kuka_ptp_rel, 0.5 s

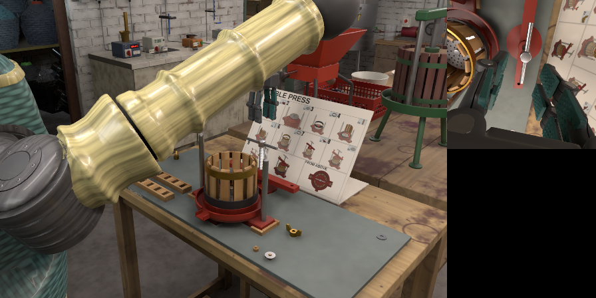R joints 121 27 53 84 -60 -74 -26, 853 -138 261, 0 0 -100, 94 -35 0, 44. Torso joints 632. Base. Camera -211 -692 652, 77 50 -39, 55 -84 0

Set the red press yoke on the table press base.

PTP_REL {A1 -2.82, A2 -0.33, A3 0.74, A4 -1.19, A5 -1.33, A6 0.88, A7 -7.64}
